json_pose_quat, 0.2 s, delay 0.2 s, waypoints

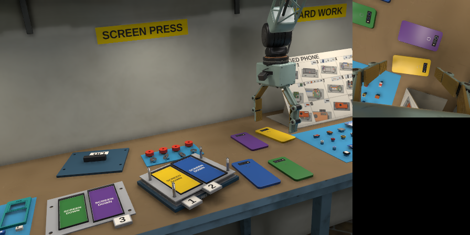R -247 -838 844, 1 1 -100, 16 -99 -1, 165. Base. Camera 442 106 1277, -29 -91 -31, -94 33 -9
{"arm": {"position": [-0.247, -0.838, 0.844], "rotation": [0.004, -0.997, -0.082, -0.007], "gripper": 0.165}, "base": [0.000, 0.000, 0.000]}

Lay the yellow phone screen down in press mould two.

{"arm": {"position": [-0.250, -0.839, 0.844], "rotation": [0.001, -0.997, -0.082, -0.002]}}
